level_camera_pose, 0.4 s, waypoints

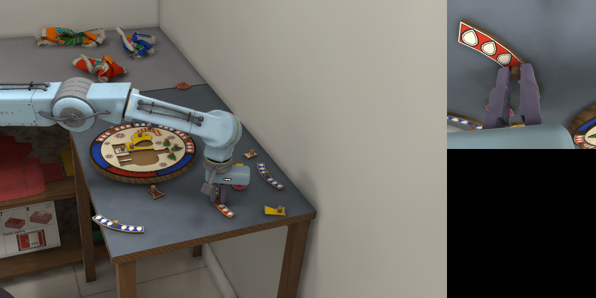R 29 806 1068, -1 100 -1, -100 -1 4, 11. Base. Camera 831, 3 53 85, 100 -6 0
R507702517499600499400499504011 B500500500

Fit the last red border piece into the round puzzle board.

R507700517500600499400500503000
